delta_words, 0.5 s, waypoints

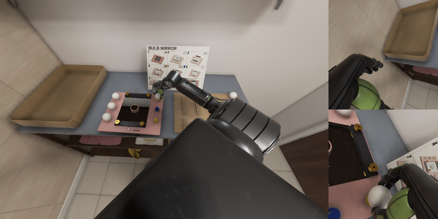R -37 551 500, -1 100 0, -63 0 78, 41, tips 16 19 124, 24 75 125, 6 74 125, -10 43 56, -22 42 51. L -488 170 40, 0 100 0, 70 0 -72, 96, tips 15 12 123, 21 -106 124, 4 -106 125, -13 -107 122, -28 -104 102. Base. Head -44 55. Camera 620, 0 82 57, 100 0 0

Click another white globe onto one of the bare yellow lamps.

R left 1 down 24 near 1 tipaway 0 close 15t502522495i499488498m500489497r500500500l500500500 L right 0 tipaway 0 B500500500 E501500
